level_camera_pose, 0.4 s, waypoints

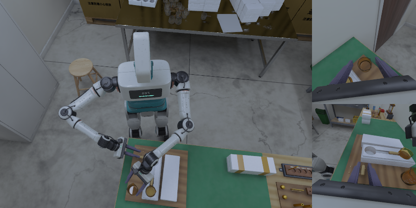R -117 1279 367, 76 64 -10, -13 0 -99, 27. L -138 1248 154, -45 77 -46, -72 0 70, 88. Base. Camera 1359, 0 86 51, 100 0 0
R471820342576564490487500401027 L465812289455577454428500570088 B500500500

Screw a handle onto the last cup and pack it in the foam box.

L464822287456577453427500568088
